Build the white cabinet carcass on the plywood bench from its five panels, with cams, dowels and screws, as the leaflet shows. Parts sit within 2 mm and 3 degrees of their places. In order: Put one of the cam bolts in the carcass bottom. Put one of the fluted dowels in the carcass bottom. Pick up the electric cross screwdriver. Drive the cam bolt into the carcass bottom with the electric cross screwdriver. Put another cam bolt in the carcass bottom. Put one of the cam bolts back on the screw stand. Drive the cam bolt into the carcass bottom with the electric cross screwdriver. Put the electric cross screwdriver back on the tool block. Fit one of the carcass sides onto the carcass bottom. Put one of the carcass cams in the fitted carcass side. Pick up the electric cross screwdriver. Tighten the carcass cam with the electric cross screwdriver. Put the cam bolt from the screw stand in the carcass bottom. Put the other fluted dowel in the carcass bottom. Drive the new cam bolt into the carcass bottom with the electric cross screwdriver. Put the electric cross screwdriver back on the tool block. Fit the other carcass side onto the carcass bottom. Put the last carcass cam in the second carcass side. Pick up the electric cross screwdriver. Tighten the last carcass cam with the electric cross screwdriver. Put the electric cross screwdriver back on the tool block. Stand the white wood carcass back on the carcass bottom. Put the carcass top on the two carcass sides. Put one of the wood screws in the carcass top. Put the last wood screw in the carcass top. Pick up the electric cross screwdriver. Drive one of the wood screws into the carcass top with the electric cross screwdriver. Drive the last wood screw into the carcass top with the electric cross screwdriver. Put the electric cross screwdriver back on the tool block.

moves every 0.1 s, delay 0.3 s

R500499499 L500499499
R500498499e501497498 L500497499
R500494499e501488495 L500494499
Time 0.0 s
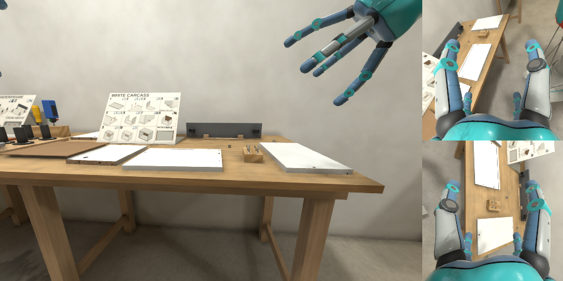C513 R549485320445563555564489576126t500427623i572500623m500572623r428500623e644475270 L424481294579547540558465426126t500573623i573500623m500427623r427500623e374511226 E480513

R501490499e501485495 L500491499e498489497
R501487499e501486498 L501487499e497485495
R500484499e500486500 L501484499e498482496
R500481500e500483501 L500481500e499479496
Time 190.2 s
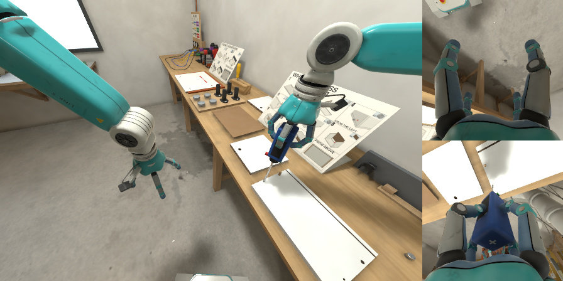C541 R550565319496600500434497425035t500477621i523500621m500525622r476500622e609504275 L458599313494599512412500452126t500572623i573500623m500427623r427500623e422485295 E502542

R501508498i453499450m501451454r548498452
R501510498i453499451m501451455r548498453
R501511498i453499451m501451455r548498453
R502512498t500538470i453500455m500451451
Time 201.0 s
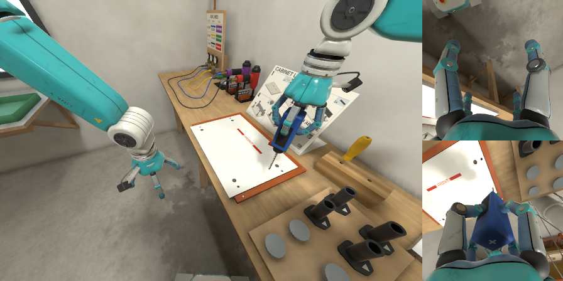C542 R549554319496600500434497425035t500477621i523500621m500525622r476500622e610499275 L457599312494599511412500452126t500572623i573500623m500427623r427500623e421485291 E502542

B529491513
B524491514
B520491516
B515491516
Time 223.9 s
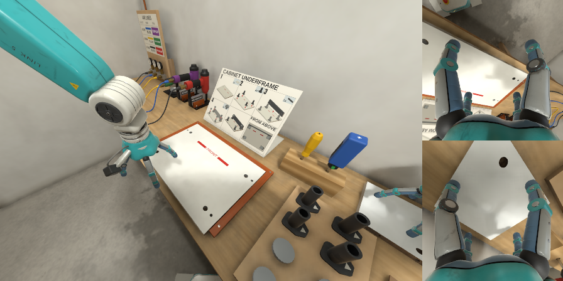C541 R643606289500600500431500573126t500427623i573500623m500573623r427500623e639509230 L458581313494599512412500453126t500572623i573500623m500427623r427500623e418472296 E502542

hold
hold
hold
hold
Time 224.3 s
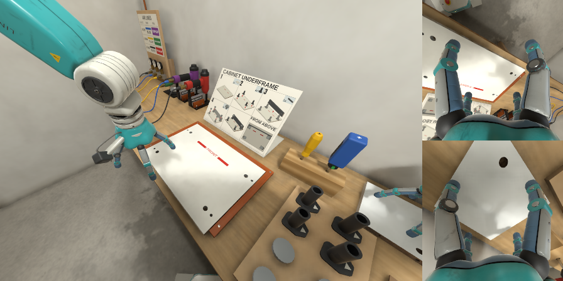C541 R643606289500600500431500573126t500427623i573500623m500573623r427500623e639509230 L457574313494599512412500453126t500572623i573500623m500427623r427500623e416464296 E502542

R500490499
R500480499
R500468500
R500459500
R500452499
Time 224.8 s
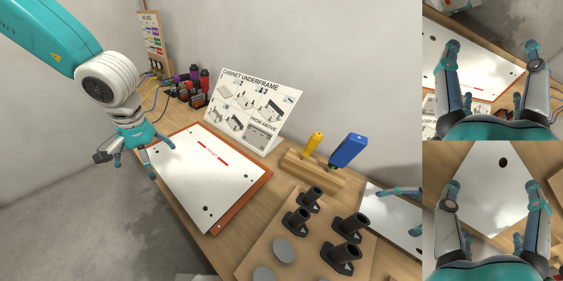C541 R643603289500600500431500573126t500427623i573500623m500573623r427500623e639508230 L457574313494599512412500453126t500572623i573500623m500427623r427500623e416464296 E502542

R499450499500500501500
R499450500
R500449500
R500451499
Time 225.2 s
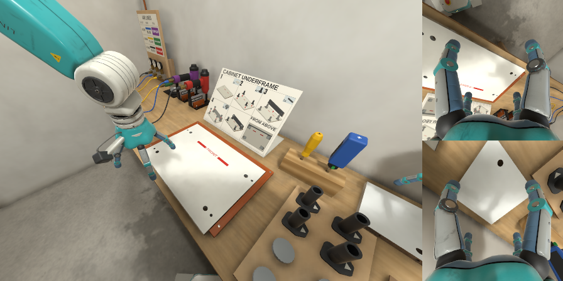C541 R643585289501600500431500573126t500427623i573500623m500573623r427500623e645497226 L457574313494599512412500453126t500572623i573500623m500427623r427500623e416464296 E502542

R500455499
R500465500
R500476500
R500487500
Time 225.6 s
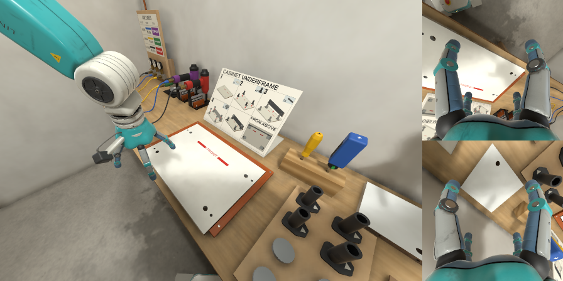C541 R643564289500600500431500573126t500427623i573500623m500573623r427500623e649482223 L457574313494599512412500453126t500572623i573500623m500427623r427500623e416464296 E502542

hold
R500499499
hold
hold
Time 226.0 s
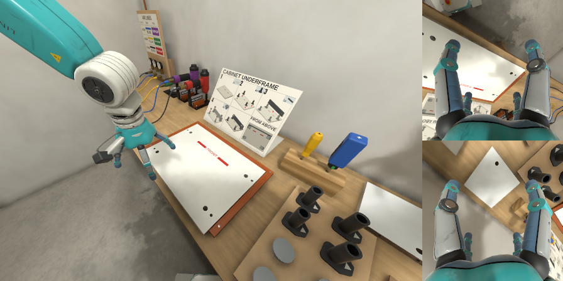C541 R643556289500600500431500573126t500427623i573500623m500573623r427500623e650475222 L457574313494599512412500453126t500572623i573500623m500427623r427500623e416464296 E502542

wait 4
R500499499 B497500500
B488500500
B476500500
B465500500
R500497494 B455500500
B446500500
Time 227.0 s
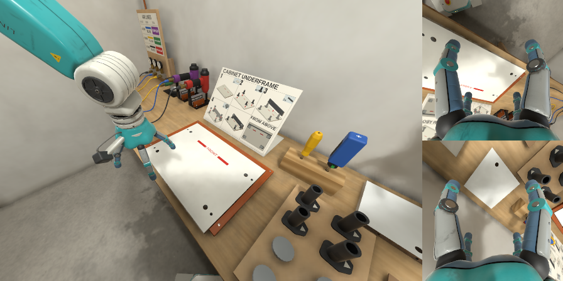C542 R643556289500600499431500573126t500427623i573500623m500573623r427500623e650475221 L457574312494599511412500453126t500572623i573500623m500427623r427500623e416464294 E502542

B441500500
B438500500
B437500500
B440500500
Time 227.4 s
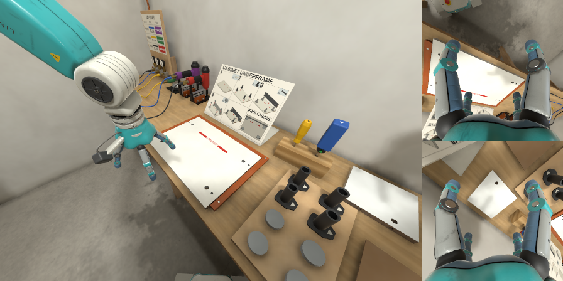C541 R643556289500600500431500573126t500427623i573500623m500573623r427500623e650475222 L457574313494599512412500453126t500572623i573500623m500427623r427500623e416464295 E502542

B446500501
B453500501
B463500501
B474500501
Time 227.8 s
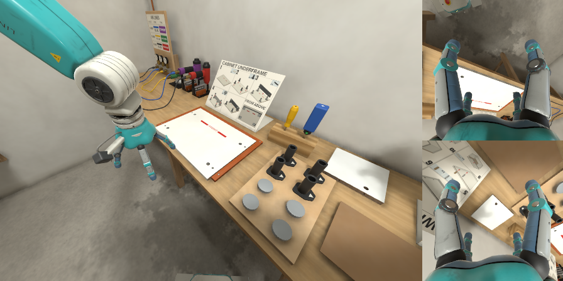C541 R643556289500600500431500573126t500427623i573500623m500573623r427500623e650475222 L457573313494599512412500453126t500572623i573500623m500427623r427500623e416464296 E502542

B488500500
B496500498
B497500492
B495500483
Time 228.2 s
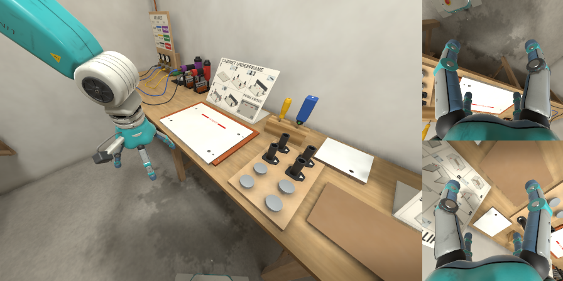C541 R643556289500600500431500573126t500427623i573500623m500573623r427500623e650475223 L457573313494599512412500453126t500572623i573500623m500427623r427500623e416464297 E502542

B493500475
R501498495 B491499469
B488498461
R500499500 L501500501 B486498453
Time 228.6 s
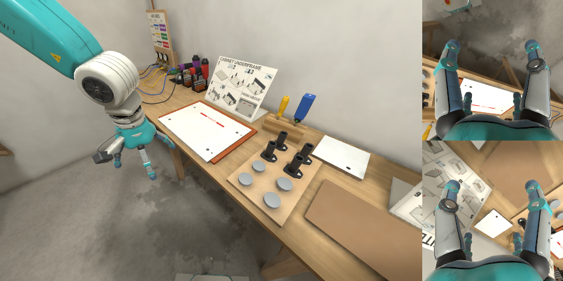C542 R643556289500600499431500573126t500427623i573500623m500573623r427500623e650475221 L457574312494599511412500453126t500572623i573500623m500427623r427500623e416464294 E502542

R500499499 B484497445
B481496437
R500498498 B479495429
B477494416
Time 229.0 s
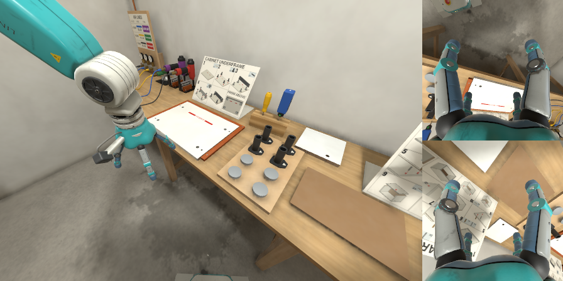C541 R643556289500600500431500573126t500427623i573500623m500573623r427500623e650475221 L458574313494599512412500453126t500572623i573500623m500427623r427500623e416464295 E502542

R501499499 L501498500 B476493406
B474493399
L501499500 B473491395
B471489393
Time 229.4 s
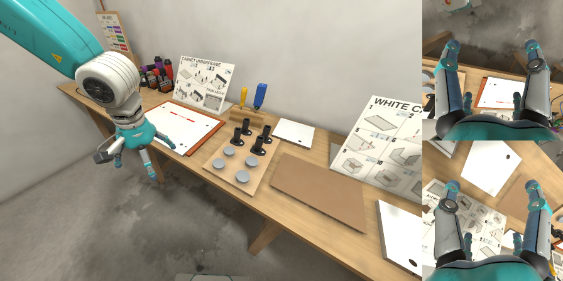C541 R643556288500600500431500573126t500427623i573500623m500573623r427500623e650474222 L458574313494599512412500453126t500572623i573500623m500427623r427500623e416464296 E502542

R500499499 L500499500 B470487389
B469486387
B469484386
L500499499 B469481388
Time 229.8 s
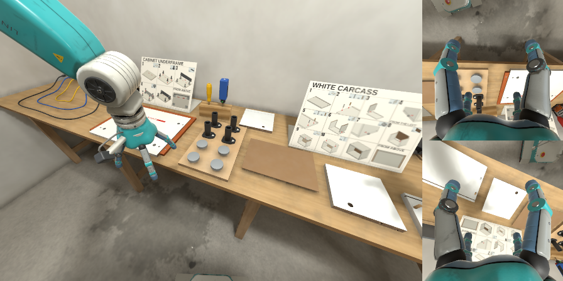C541 R643556288500600500431500573126t500427623i573500623m500573623r427500623e650474221 L458574313494599512412500453126t500572623i573500623m500427623r427500623e417464296 E502542

B468480387
B468478387
B469476390
B470473394
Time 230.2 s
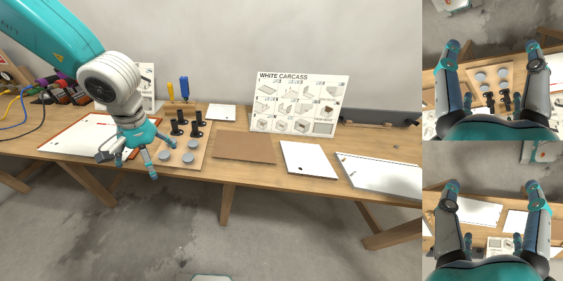C541 R643556288500600500431500573126t500427623i573500623m500573623r427500623e650474221 L458574313494599512412500453126t500572623i573500623m500427623r427500623e417464296 E502542

B472471395
R500499500 B475469398
B477468403
B480466407
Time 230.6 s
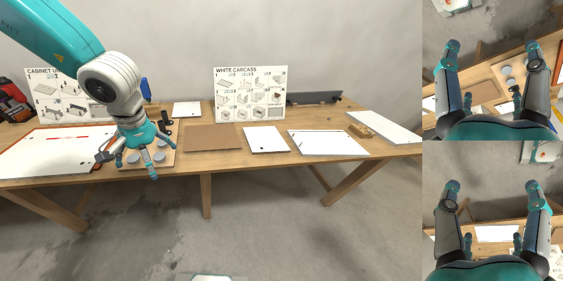C541 R643556288500600500431500573126t500427623i573500623m500573623r427500623e650474221 L458574313493599512412500453126t500572623i573500623m500427623r427500623e417464296 E502542

B484465412
B487463417
R500499502 B489463423
B491462428
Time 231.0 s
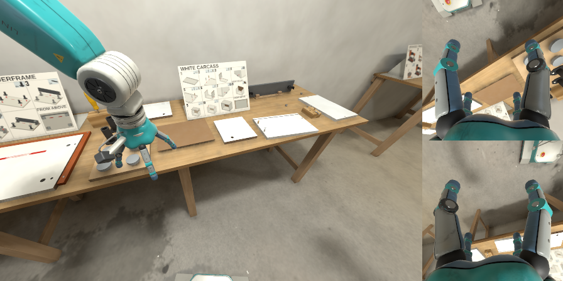C541 R644556288500600500431500573126t500427623i573500623m500573623r427500623e650474222 L458574313494599512412500453126t500572623i573500623m500427623r427500623e417464296 E502542

B493461436
B495460445
R500500501 L499499500 B497459451
R500500501 B499458465
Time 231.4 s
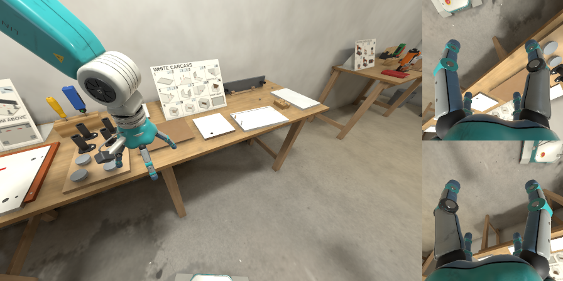C541 R644556288500600500431500573126t500427623i573500623m500573623r427500623e650474222 L458574313494599512412500453126t500572623i573500623m500427623r427500623e417464296 E502542

hold
R499498501
hold
L499499499
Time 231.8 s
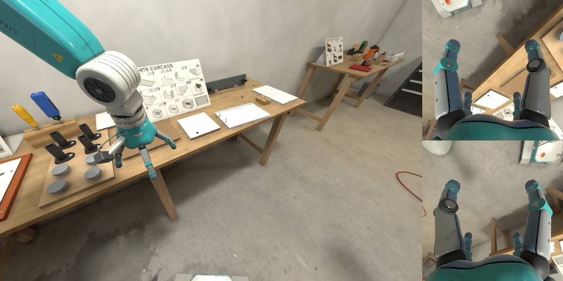C541 R643556288500600500431500573126t500427623i573500623m500573623r427500623e650475222 L458574313493599512412500453126t500572623i573500623m500427623r427500623e416464296 E502542

R499498500
hold
hold
R501499498
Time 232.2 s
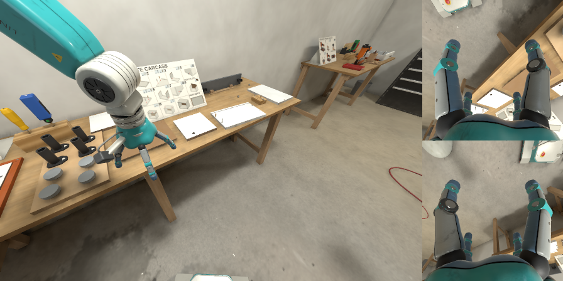C541 R643556289500600500431500573126t500427623i573500623m500573623r427500623e650475221 L458574313493599512412500453126t500572623i573500623m500427623r427500623e416464295 E502542

hold
hold
B500500500
B504500501
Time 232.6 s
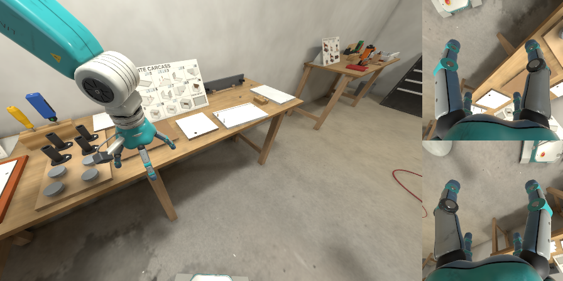C541 R643556289500600500431500573126t500427623i573500623m500573623r427500623e650475222 L458574313494599512412500453126t500572623i573500623m500427623r427500623e416464296 E502542

B512500502
B521500504
B529500509
B536501509
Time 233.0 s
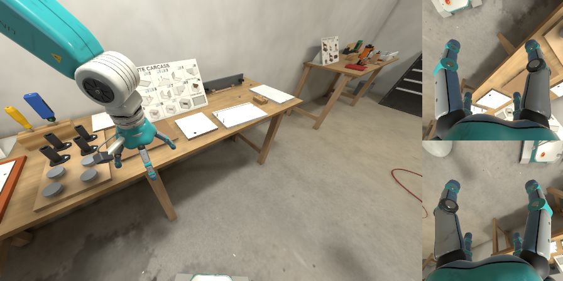C541 R643556289500600500431500573126t500427623i573500623m500573623r427500623e650475222 L458574312494599512412500453126t500572623i573500623m500427623r427500623e416464296 E502542

B544501508
B550501508
B556502506
B560502505
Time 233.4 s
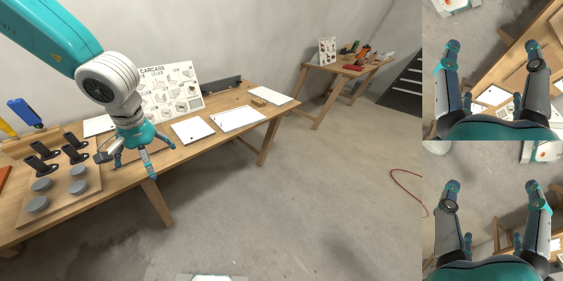C541 R643556289500600500431500573126t500427623i573500623m500573623r427500623e650475222 L458574313494599512412500453126t500572623i573500623m500427623r427500623e416464295 E502542

B564502504
B567502502
B569502501
B571502499
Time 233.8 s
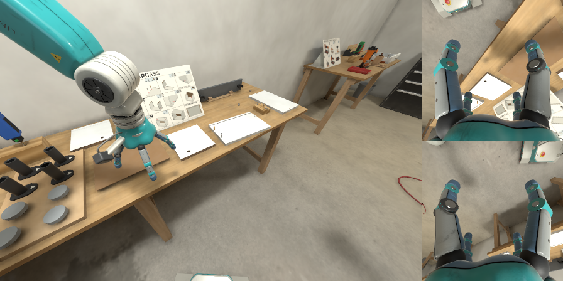C541 R643556289500600500431500573126t500427623i573500623m500573623r427500623e650475222 L458574313494599512412500453126t500572623i573500623m500427623r427500623e416464296 E502542

B570502498
B570502497
B566502495
B564502494
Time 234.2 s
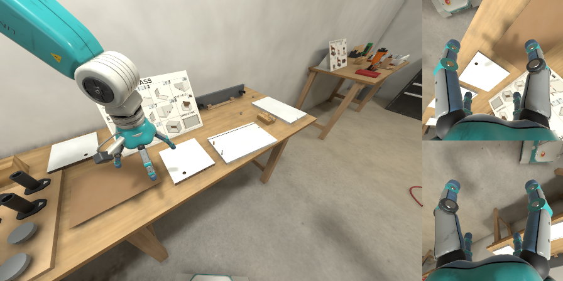C541 R643556289500600500431500573126t500427623i573500623m500573623r427500623e650475222 L458574313494599512412500453126t500572623i573500623m500427623r427500623e416464296 E502542

B560501493
B556501492
B548501493
B542501494
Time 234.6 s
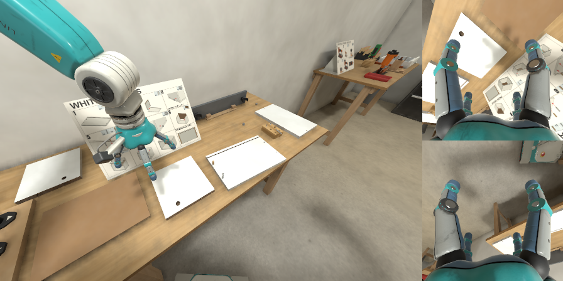C541 R643556289500600500431500573126t500427623i573500623m500573623r427500623e650475222 L458574312494599512412500453126t500572623i573500623m500427623r427500623e416464295 E502542

B535500495
B527500496
B519500498
B511500499
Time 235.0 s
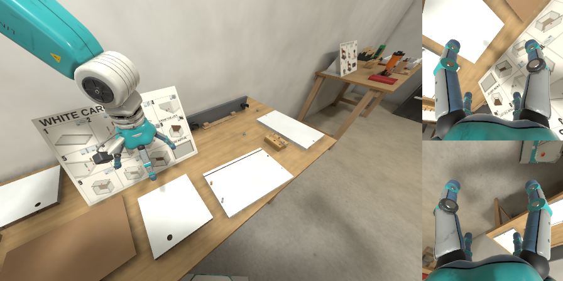C542 R643556289500600500431500573126t500427623i573500623m500573623r427500623e650474221 L458574312494599511412500453126t500572623i573500623m500427623r427500623e416464295 E502542

hold
hold
hold
hold
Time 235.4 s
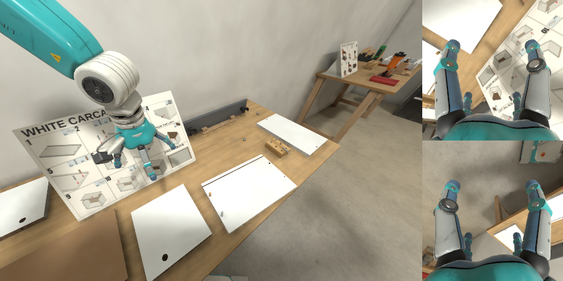C542 R643556289500600500431500573126t500427623i573500623m500573623r427500623e650474221 L458574312494599511412500453126t500572623i573500623m500427623r427500623e416464295 E502542

hold
hold
hold
L492498494500496499500t500497500i497500500m500504500r504500500 B500500500
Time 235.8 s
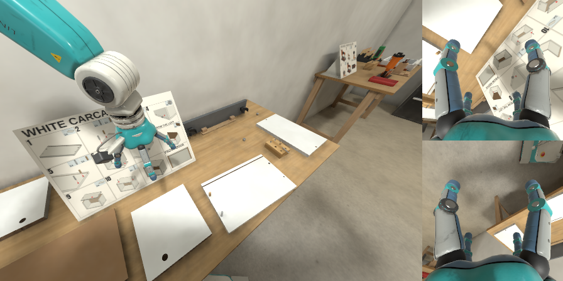C541 R643556289500600500431500573126t500427623i573500623m500573623r427500623e650475222 L458574313494599512412500453126t500572623i573500623m500427623r427500623e416464296 E502542

L482498489500491499500t500489500i488500500m500512500r512500500
L469499482499485498500t500489500i488500500
L460498475499481497500t500490499i489500499m500511499r510500499
L456498470499478497500t500493499i490500499m500511499r510500499e449503480
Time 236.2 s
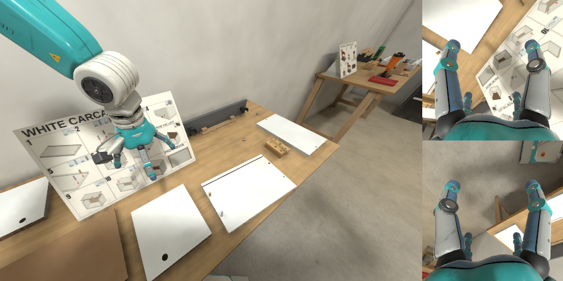C541 R643556289500600500431500573126t500427623i573500623m500573623r427500623e650475222 L456574312494599512413500451126t500572623i572500623m500428623r428500623e415464296 E502542

L454498470499477497500t500494500i489500500m500511500r511500500e444507473
L454498472499477497500t500495500i495500500m500505500r505500500
L453497473499477497500t500494500i494500500m500506500r506500500
L453498473499477498500t500493500e455499462
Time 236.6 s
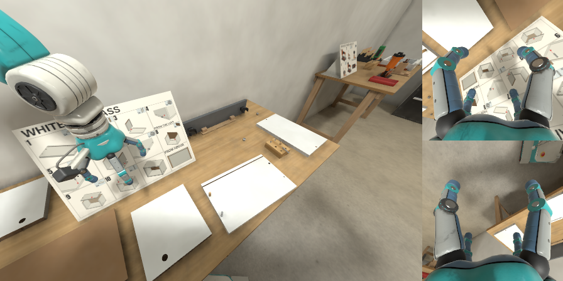C541 R643556289500600500431500573126t500427623i573500623m500573623r427500623e650475222 L441573302495599509430503429102t500558623i557500623m500443623r442500623e398464289 E502542

L453498475499477498500t500501500i494500500m500506500r506500500e457500457
L451498477499477498500t500498501i489500500m500511500r511500500
L450498478499477498500t500498500i499500500m500501500r501500500
L451498480498478498500i498500500m500502500r502500500e473492456
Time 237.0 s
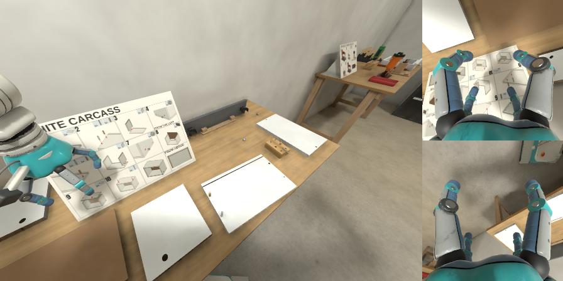C541 R643556289500600500431500573126t500427623i573500623m500573623r427500623e650475222 L421573290496600506458504409087t500551623i549500623m500451623r450500623e377464274 E502542

L450499484498478498500t500497499i505500500m500495500r496500500e479495459
L448501489499478499500t500499500e486493468
L451503493499480499500
L463503497499484499500
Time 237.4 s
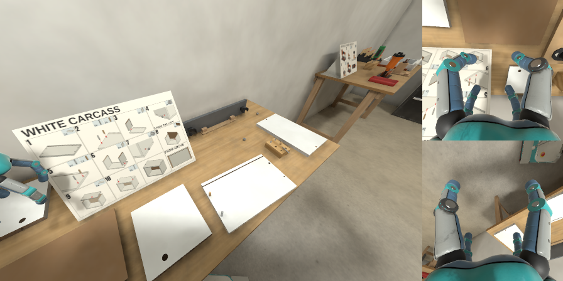C541 R643556289500600500431500573126t500427623i573500623m500573623r427500623e650475222 L399572281498600503492503400080t500549623i544500623m500456623r455500623e363461255 E502542

L475503500499489500500
L487501501499494500500
hold
hold
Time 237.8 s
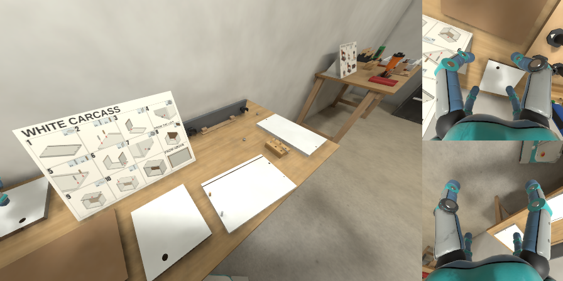C541 R643556289500600500431500573126t500427623i573500623m500573623r427500623e650475222 L379574278500600501521501402082t500548623i547500623m500453623r453500623e359459244 E502542

L500499500
L500500500
L498506503
L497515507
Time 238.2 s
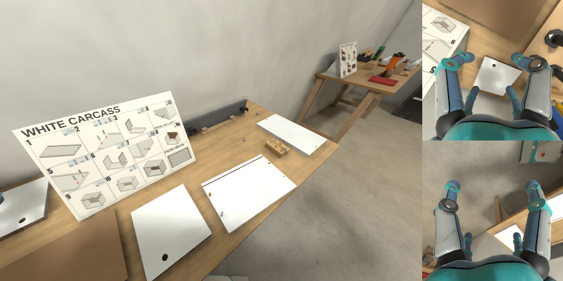C541 R643556289500600500431500573126t500427623i573500623m500573623r427500623e650475222 L376574278500600500527500404082t500548623i548500623m500452623r453500623e358459243 E502542

L495527513
L493536518
L492541517501501500500
L494540513
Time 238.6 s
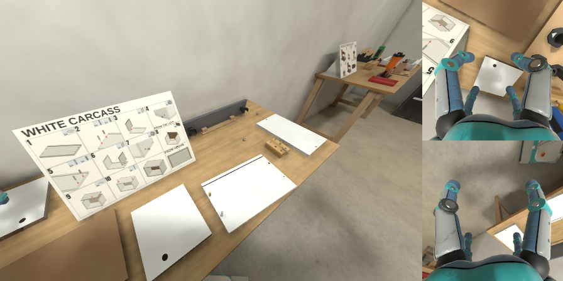C541 R643556289500600500431500573126t500427623i573500623m500573623r427500623e650475222 L375578279500600500527500404082t500548623i548500623m500452623r453500623e359462246 E502542

L496531507
L498521503500500501500
L499510500
L500502500
